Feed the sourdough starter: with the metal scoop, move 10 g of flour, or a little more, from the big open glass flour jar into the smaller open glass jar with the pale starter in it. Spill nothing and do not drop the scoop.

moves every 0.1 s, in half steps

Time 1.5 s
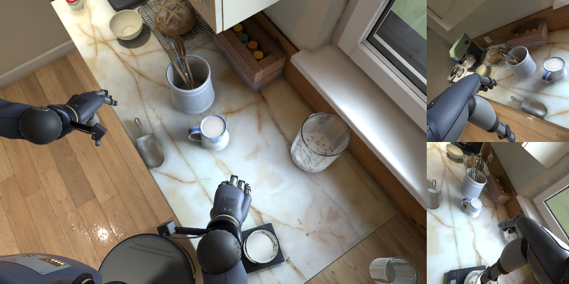C568 R499684279500600500521500598096t515488623i521606624m504606625r487607622l472604602e510646176 L421679334500600500479500402096t515512623i521394624m504394625r487393622l472396602e335624318

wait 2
Li501500500r500511501l500502501
Li502500500m501500500r500542494l502524507
Li502500500m502500500r502563467l506554496
Lr503550448l507561468
Lr502523457l505538455
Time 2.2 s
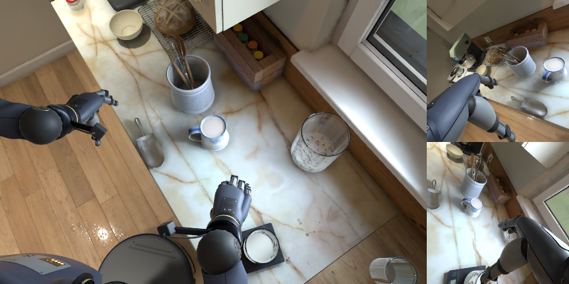C568 R499684279500600500521500598096t515488623i521606624m504606625r487607622l472604602e510646176 L421679334500600500479500402096t515512623i523395624m506394625r489457590l477451597e335624318

Ll501511465
Ll500500486
Lt500499500i501502501m500501500r500499495l500499494
L499510504500504497500t500495501i500505501m500505500
L498528514501510496500i500505501m500506500
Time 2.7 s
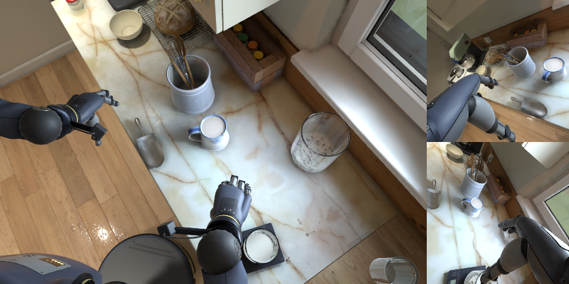C568 R499684278500600500521500598096t515488623i521606624m504606625r487607622l472604602e510646176 L421680335501600500478500403096t515510623i524397625m506395625r490460567l478461561e334624319

L495556530501518493500t500492501i500506500
L492582543499526489500t500493501i500506500m500506500
L491602553497532485500t500494500m500510500
L490610557499534483500t500495500i500506500m500506500
L490612560500536482500t500490500i500510500m500510500
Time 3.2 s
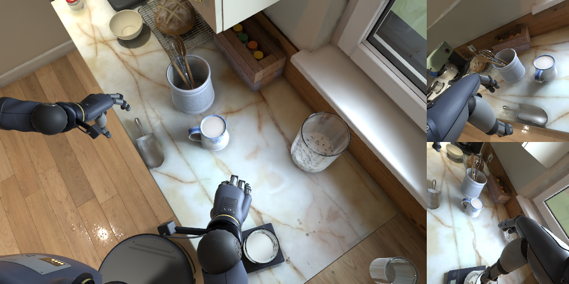C568 R499684279500600500521500598096t515488623i521606624m504606625r487607622l472604602e510646176 L420703346511599498454503411079t515500624i523406625m506407625r490460566l478461560e323643326

L491612559500536482500t500494500i500503500m500503500l501500499
L491614559500536482500t501482500i500508500m500510499r500500497l501500498e466580505
L491614559500536482500t500496500m500506500r501500500l501500500
L492600552500532484500t500490500i500511500m500512500r500500501
L493578542501526487500t499498500i500510500m500506501l500500501
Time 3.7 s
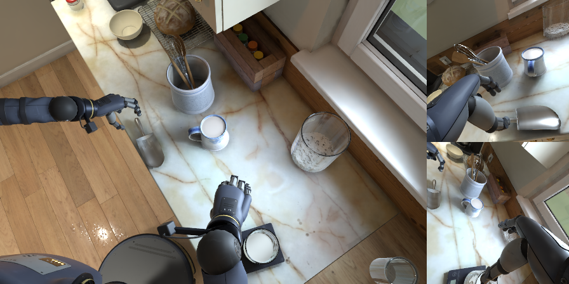C568 R499684279500600500521500598096t515488623i521606624m504606625r487607622l472604602e510646176 L418733361524597491428511431053t515487625i523418626m506419625r490460566l479461559e316663328

L495562536501520490500i500505500m500505500
L497550531501516490500t500497500i500504500m500504500
L500536521501512493500e494576492
L501520511501506496500t501494499i500504499m500503499r500500499l500500499e482592481
L495510506t501486497i500508498m500507498r500500497l500500498e483568483
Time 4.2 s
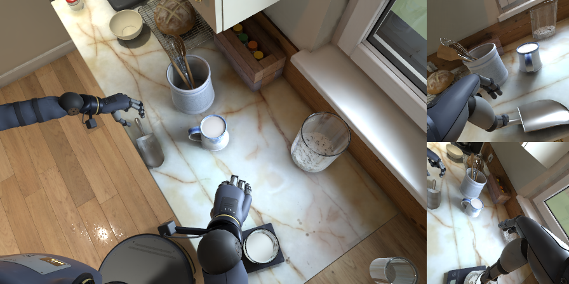C568 R499684279500600500521500598096t515488623i521606624m504606625r487607622l472604602e510645176 L418745368530595487421517442040t515481625i523426625m506426625r490460566l479461560e316681326

Lt500499500i501500500m501500500r500501500l501500500e495530493
Li500497501r500500501l500500501
R501500498 Ll500500501
hold
hold
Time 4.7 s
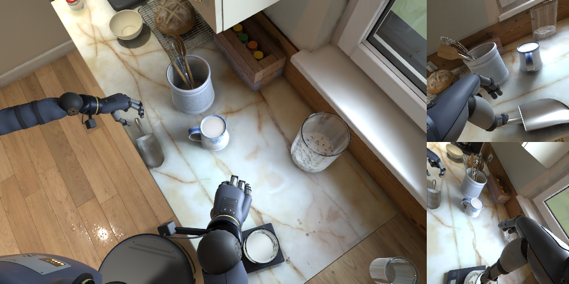C568 R499684279500600500521500598096t515488623i521606624m504606625r487607622l472604602e510645176 L418745368530595487421517441038t515479625i524426626m507426625r490460566l478461560e315685325

L499510502507500504500
L498524506515502507500
L499540507521502510500
L498554509526500512500
L498562506523502510500
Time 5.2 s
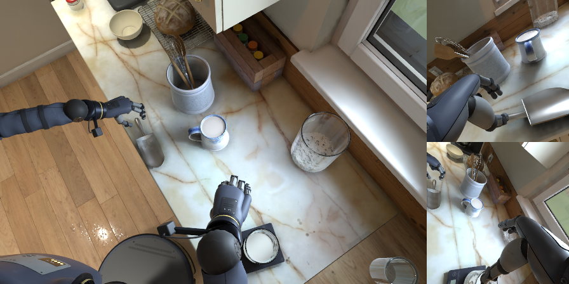C568 R499684279500600500521500598096t515488623i521606624m504606625r487607622l472604602e510645176 L417754370522597502419520445038t515480625i523426626m507426625r490460566l478461560e317686325

L498564506515502507500
L497560503509500505500
L499552502506500502500
L499540502
L500530500e511510499
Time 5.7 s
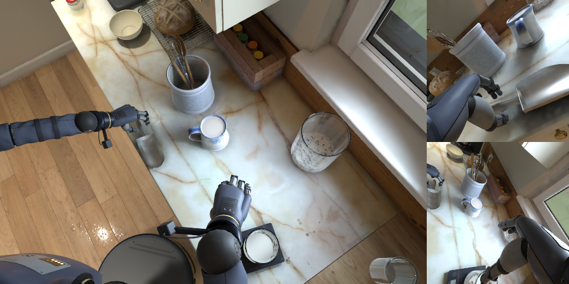C568 R499684279500600500521500598096t515488623i521606624m504606625r487607622l472604602e510645176 L416769372519598509418521447038t515480625i523426626m507426625r490460566l478461560e321695323

L500520500e510502501
L499512502e507498501
Le504498501
hold
Lt500501500
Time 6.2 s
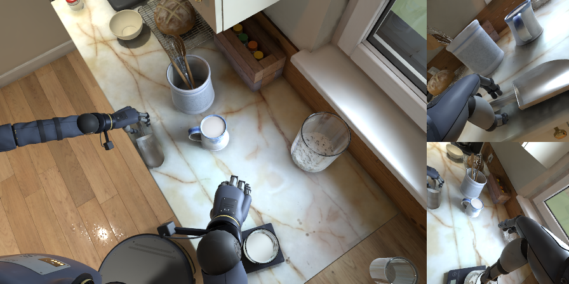C568 R499684278500600500521500598096t515488623i521606624m504606625r487607622l472604602e510645176 L416772372519598510418521447038t515479624i523426626m507426625r490460566l478461560e323694324

Lt500502500
Lt500495500i500505500m500504500
Lt500495500m500505500
Li500506500
Lt500496500i500506500m500505500
Lt500496500i500506500m500505500
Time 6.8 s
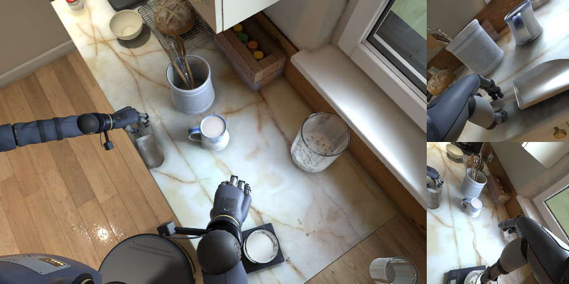C568 R499684278500600500521500598096t515488623i521606624m504606625r487607622l472604602e510645176 L416772372518598509418521447026t515474624i523434626m507433625r490460566l478461560e323694324

Lt500496500i500506500m500505500
Lt500496500i500506500m500505500
Lt500496500i500506500m500505500
Lt500496500i500506500m500505500
Lt500495500i500506500m500505500
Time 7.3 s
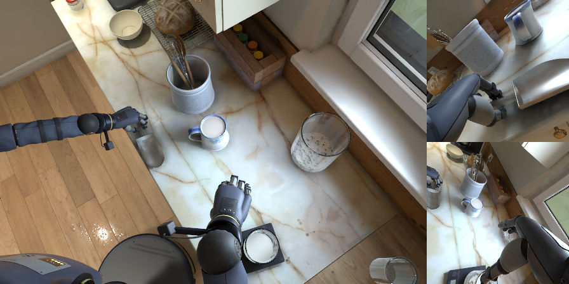C568 R499684279500600500521500598096t515488623i521606624m504606625r487607622l472604602e510645176 L416772372518598510418521447011t515468624i524443626m507441625r490460566l478461560e323694324

Lt500495500i500506500m500505500
L500500500t499500500i500506499m500505500
Li500502499m500505500
Lt500492498i499505498m499502499
Lt502480494i498509497m499505497r500500497l500499498
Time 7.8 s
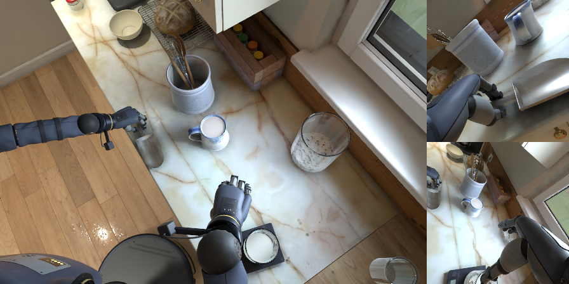C568 R499684279500600500521500598096t515488623i521606624m504606625r487607622l472604602e510645176 L416772372519598510418521447005t515466625i524447626m506446625r490460566l478461559e323695324

Lt503470488i496514494m499509494l501500497
Lt504473488i496516493m499510494r500500497l501499497
Lt504479491i495517493m499508496r500500497l501499498
Li495515494r500500497l501499498
Lt504478490m500507496r500500497l500500498
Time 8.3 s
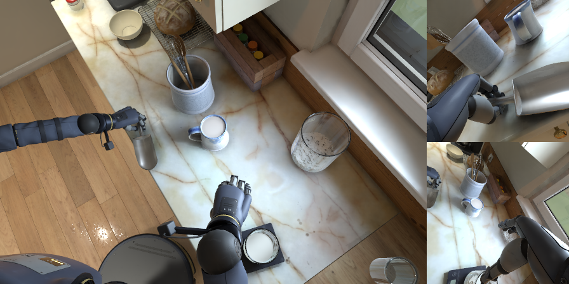C568 R499684279500600500521500598096t515488623i521606624m504606625r487607622l472604602e510645176 L416772372518598510418521447000t514460623i527450625m505451623r490460561l479460555e323695324

Lr500500497l500500498
L500498500
L500492500t505478490i492514493r500499497l500499498
L500486500
L503474497
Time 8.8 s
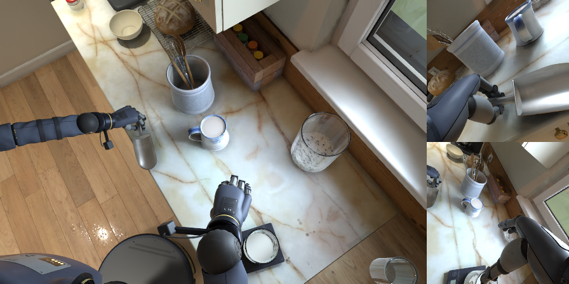C568 R499684279500600500521500598096t515488623i521606624m504606625r487607622l472604602e510645176 L416770372518598510418521447000t515460623i527451624m506451622r490458558l478459552e322694324

L507464492t506477490r500499498l500499498
L515454486
L524452478
L524462478
L517474483
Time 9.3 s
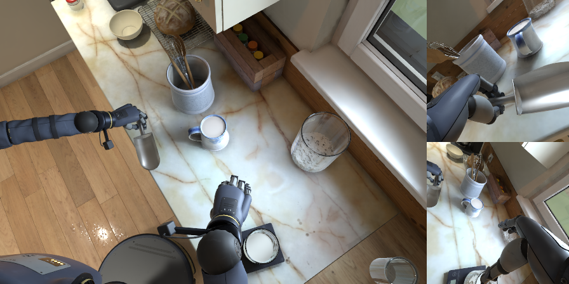C568 R499684278500600500521500598096t515488623i521606624m504606625r487607622l472604602e510645176 L421759367518598510418521447000t515460623i527451624m506452622r490458556l478458551e321691324

L509486489
Li492514493m499507496r500499499
hold
hold
R499512510500488503500 L512500489500502500500
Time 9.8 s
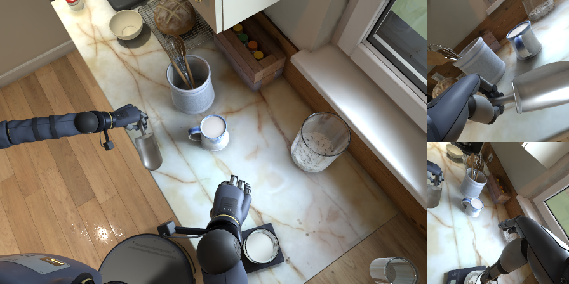C568 R498684279500600500520500598096t515488623i521606624m504606625r487607622l472604602e510645176 L422758366518598510418521447000t515460623i525450625m506452622r490457556l478458551e321691325

R500524521500474506500 L529500475500504500500
R502528525499470507500 L551500460497508500500t507478490
R503530527499470507500 L566502446497510500500
R502530528499468507500 L575502438499512502500
R498530527500468506500 L577502432499512502500
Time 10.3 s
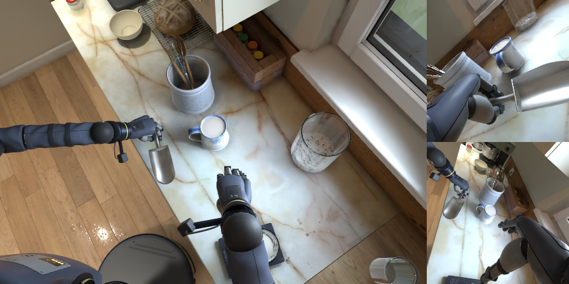C568 R498692286493600498491501600096t515488623i521606624m504606625r487607622l472604602e516650184 L438759353518598507413520455000t515460623i525450625m506452622r490457556l478458551e330694325

R498530527502468507500 L576500434499512502500
R499530528501466508500 L573502434498512499500
R499530528499466507500 L572506435498512499500
R499532528499466507500 L571510440497510500500
R501532530499466507500 L567512441497510500500m499507495
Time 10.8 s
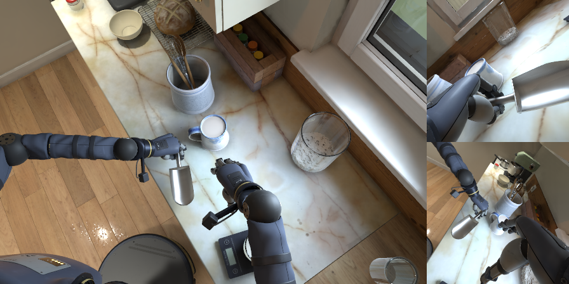C568 R498701294487599494459500591096t515488623i521606624m504606625r487607622l472604602e522657195 L459761335519598504409519464000t515460623i525450625m505452622r490457556l478458551e348697322

R499532528499468507500 L561516445499510502500
R498530530501468508500 L551520454500508500500
R499530528502466507500 L540524463498506499500e539534473
R498530527500466506500 L528528474498504499500e526536473
R496530529499468507500 L519530482498504499500e521524479
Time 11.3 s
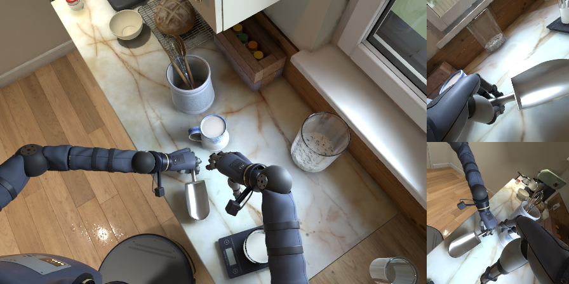C568 R498709302483598490433496574096t515488623i521606624m504606625r487607622l472604602e527665211 L471767325519598502406518470000t516460623i525450625m503454620r490457555l478458551e360704316

R498530530499470507500 L511526491
R499528528500470506500 L504522495i494516493m502507496
R499528526499470504500 L500514497500500500500
R499526523499472504500 L498506499t504483493i495513494m502506496
R498514514500484503500 L499502502t501494498i498505498m500501499
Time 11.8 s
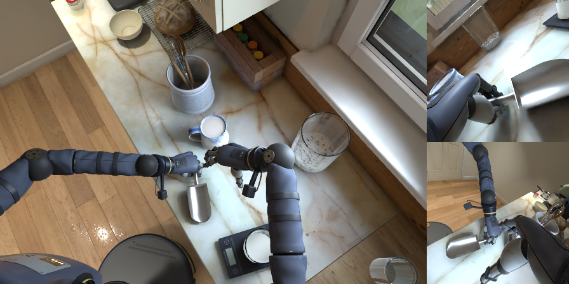C568 R497717309481597484416492553096t515488623i521606624m504606625r487607622l472604602e527674227 L472772324519598502406518471000t516460623i524449625m505454620r490457555l478458551e363706314

Lt499501500i500500499m498499500
R498498499500500500500 Lt500502500i501499499m498497500
L500498497t500503500i501498499m498497500
Lt500503500i501496500m499496500
Lt500514501i501484501m498483503r500502504l500502504
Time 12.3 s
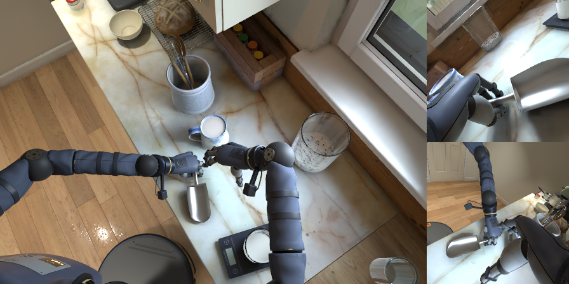C568 R497717309480597484415492552096t515488623i521606624m504606625r487607622l472604602e527675229 L472772324519598501406518471003t515465623i525445625m502449621r490457556l478458551e363706314

Lt500519501i500480501m500474504l500501503
Li499483501m504471503r500502507l501502506
Lt500511500i498491500m505485501r500501504l501501503
Lt499508501m504498501l500500503
R500500500 Lm501504501r500500502l500500502
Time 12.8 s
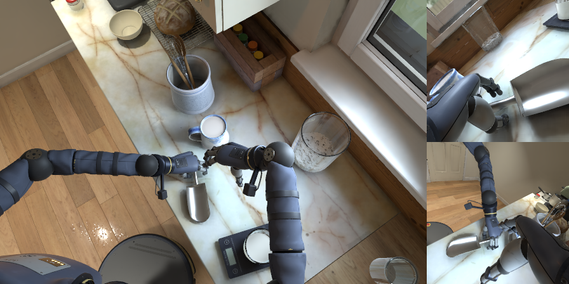C568 R497717309480597484415492553096t515488623i521606624m504606625r487607622l472604602e527675228 L472772324519598501406518471043t515482624i524426625m506422625r490459563l478460557e363706314

Lt499506501i500499500
Lm500502500r500500502
Lr500500502l500500501
hold
Lt499506500
Ll501501501
Rr500499500
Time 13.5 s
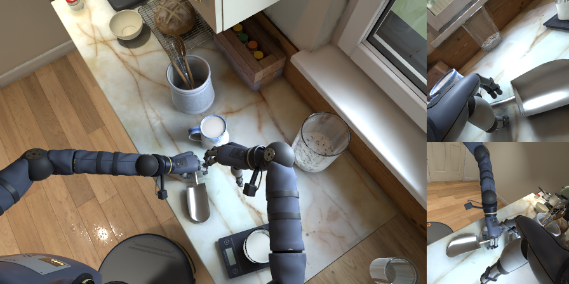C568 R497717309480597484415492553096t515488623i521606624m504606625r487607622l472604602e527675228 L472772324519598501406518471044t515484624i524425625m506425625r490459566l478461559e363706314

Ri501500500m501500500r500480501l501492504
Ri502500500m502500500r501448487l503463506
Ri502500500r502438457l507439486
Rr502459447l506447460 Lt499504500
Rr502487461l504474456
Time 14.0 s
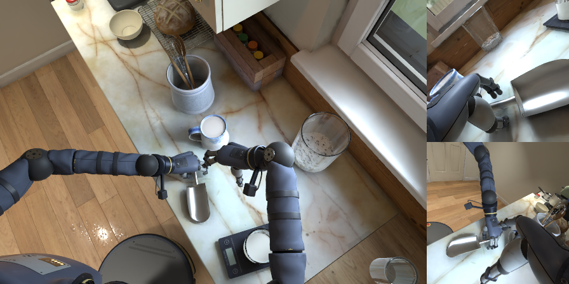C568 R497717309480597484415492553096t515488623i523606624m506606625r489541583l478543589e527675228 L472772324519598501406518471045t515484624i524425625m506425625r490459566l479461560e363706314

Rr501499488l500497474
Rr500500498l500500492 Lt500503500
Rt500504501i500496501m500496500r500500497l501500495 L497502500
Rt500505502i500495502m500497501 L496490502
R499502502500498500500t500515504i500490503m500493501r500500497 L496472502
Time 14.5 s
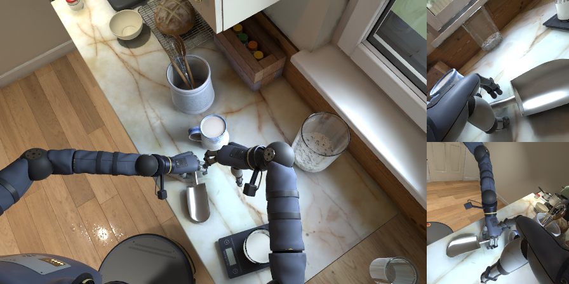C568 R497717309480597484415492553096t515491624i523602625m506604626r490540567l479539561e527675228 L471771324518598501406518471047t515486624i524425625m506425625r490459566l479461560e363706314

R490510505500494500500t500505501i501495500m500496500r500500499 L490448502t500497500
R479520509499488502500i501494499m500493499 L480434504500498500500t500495500
R470530513500482503500i500499498m500497499 L457430513500492500500
R466538518500480503500t500504499i500498499m501493500 L436430519500490500500
R460544521499476504500t500507499i500495500 L419436523500488500500
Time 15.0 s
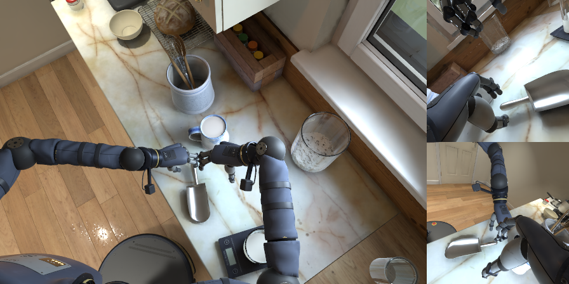C568 R492724312481596481410490542082t515498626i524594625m506596625r490540566l479539560e526680235 L463754326519598503408519466043t515482624i524425625m506425625r490459566l479461560e351699321

R455546522499474504500t500507499i500494500m500492500 L411442526499486502500
R455548522499474504500t500509499i500494500m500495500 L407448528499484502500
R455550522500472506500i500491500m500492500e477528557 L405452527500484500500
R455550522500472506500i500494500m500495500 L404458525499486502500
R456546523499474504500t500507500i500492500m500492500 L403460527499486502500
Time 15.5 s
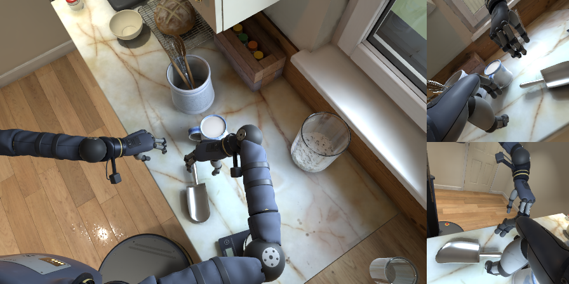C568 R480737317482595476403485517059t515510624i524583625m506584625r490540566l479539560e519689251 L437740333518598505414519453043t515482624i524425625m506425625r490459566l479461560e327692325

R459544520500476503500t500505500 L401462528499484502500
R464538517500478503500i500495500m500495500 L407464528499486502500
R473530513500482503500t500504500i500495500m500495500 L429472521500490500500
R480524511500486503500m500495500 L453482512500492500500
R489514506t500504500i500497500m500496500 L476492506
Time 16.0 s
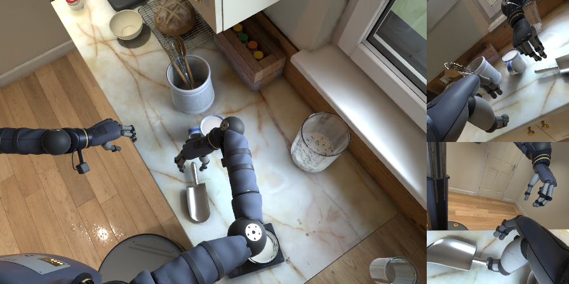C568 R471747322484594471402482498044t515516624i524575625m506576626r490540566l479539560e511695263 L416731340518598508420519444043t515482624i524425625m506425625r490459566l479461560e307686322

Rt500503500m500498499
R501500498t500511498i499494499m500494498r500500498l500501498
Rt500502500i500499500m500499500r500500501l500501500
R500500500503500500500t500504500i500498500m500498500r499500500l500500499
R499508502507500501500t499496501i501503501m500503501r500500501l500500501
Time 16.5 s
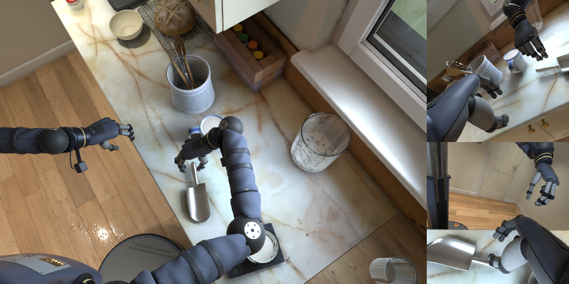C568 R470747322484595472402482497034t515523624i523572625m506572625r490540566l479539559e511695263 L415731340517598507420519443043t515482624i524425625m506425625r490459566l479461560e306686322

R499518502514500502500
R499532502523500504500i500502500
R500544503527500505500 L501498498
R500552503524500505500t500499500
R499558502519500503500e499518486
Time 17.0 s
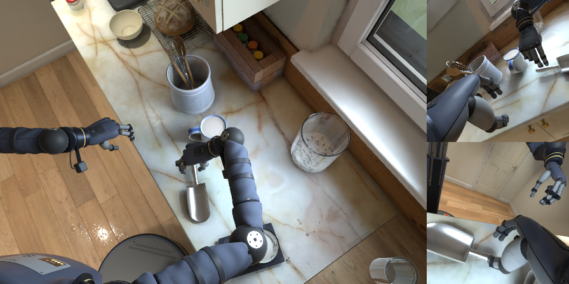C568 R470757323480598491402480493039t515520624i524574625m506574625r490540566l479539560e512700258 L415731340517598507420519443043t515482624i524425625m506425625r490459566l479461560e306686322

R499556502511502502500
R499550502506502500500
R500540500503500500500
R500530500
R500520500
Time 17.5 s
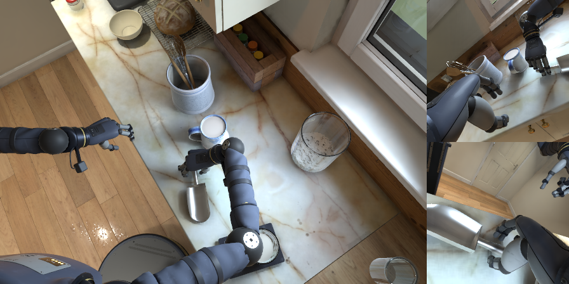C568 R470770324479598497402479493039t515520624i524574625m506574625r490540566l479539560e510704257 L415731340517598507420519443043t515482624i524425625m506425625r490459566l479461560e306686322

R498512499
hold
R500502500
R500500500
hold
Rt500504500i500496500m500496500
Ri500495500m500495500
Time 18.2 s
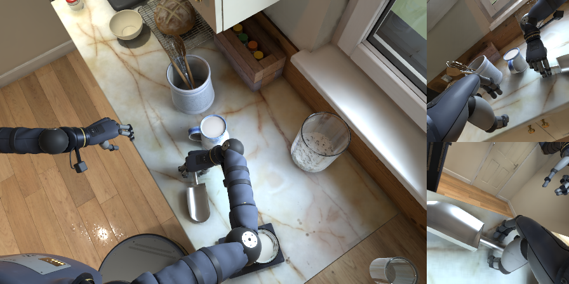C568 R470772324479598497402479493037t515520624i524573625m506573625r490540566l479539560e509705258 L415731340517598507420519443043t515482624i524425625m506425625r490459566l479461560e306686322

Rt500504500m500495500
Rt500504500i500495500m500495500
Ri500495500m500495500
Rt500504500i500495500m500495500
Rt500504500i500495500m500495500
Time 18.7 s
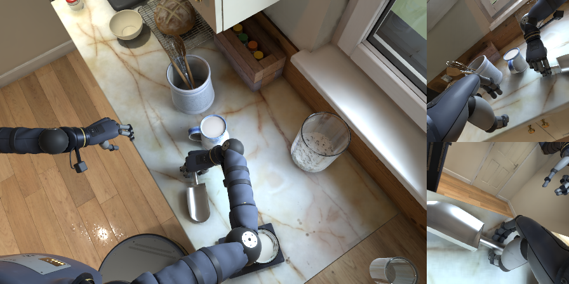C568 R470772324479598497402479493023t515526624i524565625m506565625r490540566l479539560e509705258 L415731340517598507420519443043t515482624i524425625m506425625r490459566l479461560e306686322

Rt500504500i500495500m500495500
Rt500504500i500495500m500495500
Rt500504500i500495500m500495500
Rt500504500i500495500m500495500
Rt500499500i500495500m500499500
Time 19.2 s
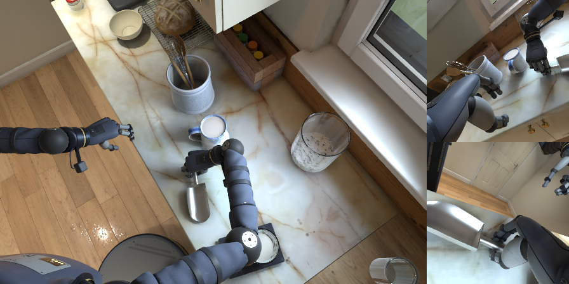C568 R470772324479598497402479493011t515532624i524557626m506558626r490540566l479539560e509705258 L415731340517598507420519443043t515482624i524425625m506425625r490459566l479461560e306686322

Rt500499500i500494500
Rt500502500i500498500m500498500
Rt501514496i499496498m500493497r500500499l500500499
Rt503525492i498492496m499489495r500500497l500500497
Rt503529488i497487494m499487493l501500497
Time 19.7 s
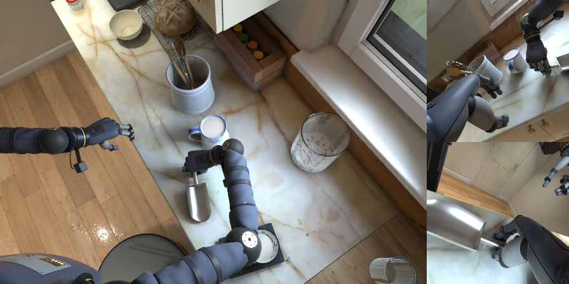C568 R470772324479598497402479493000t515540622i524553625m506551623r490540565l478539558e509705258 L415731340517598507420519443043t515482624i524425625m506425625r490459566l479461560e306686322

Rt502519491i497488494r500500497
Rt502519492i496487494r500500497l501501498
Rl500500498
Rr500500497l500500498
R500498500m499493497l500500498
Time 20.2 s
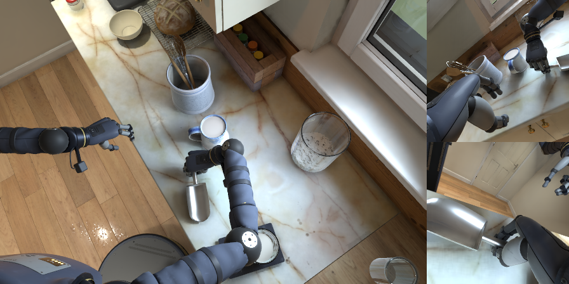C568 R470772324479598497402479493000t515541622i521552624m507548622r490540560l479540555e509705257 L415731340517598507420518443043t515482624i524425625m506425625r490459566l479461560e306686322

R500494500r500501497l500501498
R500486500l500501498
R501474498t502520491r500501498l500501498
R504464498r499501498
R508452499l500501499
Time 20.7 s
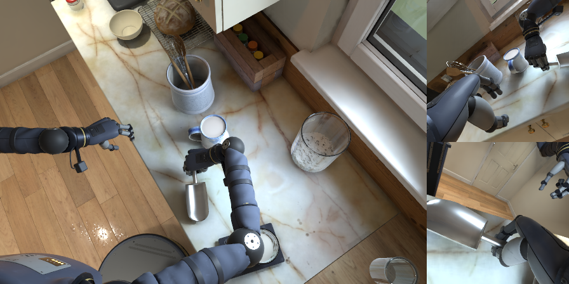C568 R470766324480598497402479493000t515540622i521551624m507548622r490542557l478541552e511703256 L415731340517598507420518443043t515482624i524425625m506425625r490459566l479461560e306686322

R514442499t501520491r499501499
R525434498e521466491
R531428498e521462494
R535426499
R534430498
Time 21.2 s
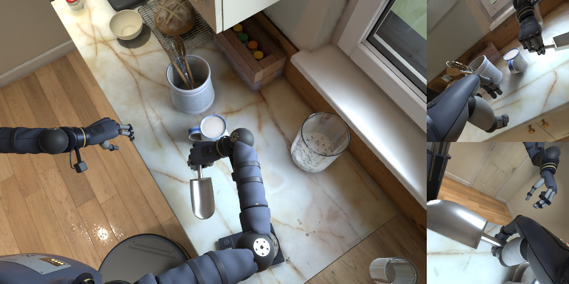C568 R477748324479598497402479493000t515540622i521551624m507548622r489543556l478542551e516695254 L415731340517598507420518443043t515482624i524425625m506425625r490459566l479461560e306686322

R525448498
R516466500
R506484500
Rt500520491
R500500500
hold
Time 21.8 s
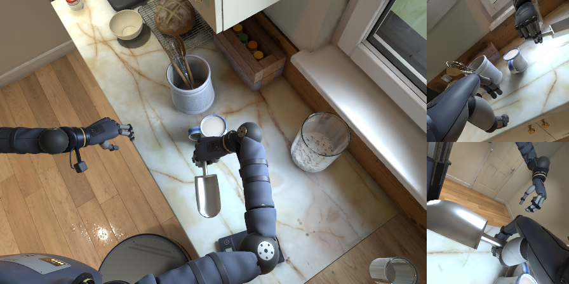C568 R481740323479598497402479493000t515540622i521551624m507548622r489543556l478542551e518691253 L415731340517598507420518443043t515482624i524425625m506425625r490459566l479461560e306686322

R503498500t503522490i500489496
R513490503500506497500
R530478508502516494500m498493496
R556458512506526490500t502523490
R579442513509536487500
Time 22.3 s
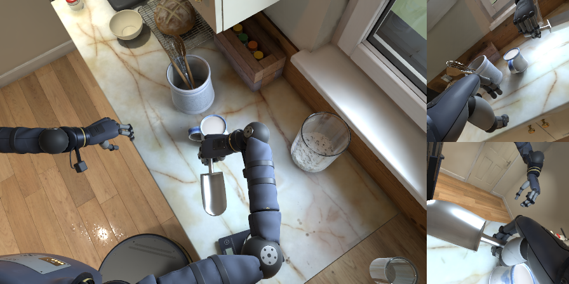C568 R488735325484599501401484503000t516541622i524551624m507547622r489543556l478542551e520688250 L415731340517598507420518443043t515482624i524425625m506425625r490459566l479461560e306686322

R591432511512542484500
R594428508513544482500e525452447
R594428505512544484500
R592432503512544484500
R594438502512544484500
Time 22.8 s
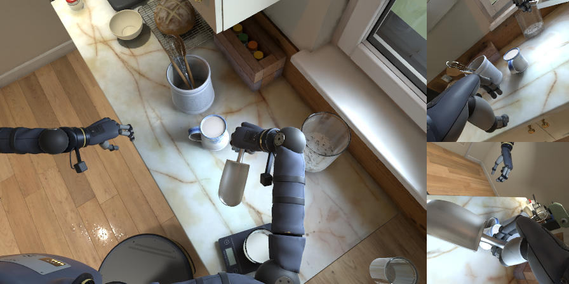C568 R515717328503599516409496542000t516541622i524551625m507547622r489543556l478542551e526677237 L415731340517598507420519443043t515482624i524425625m506425625r490459566l479461560e306686322

R594442502510544482500
R595448503510546482500
R597450507512546484500
R596452509513544482500
R596456509511546481500
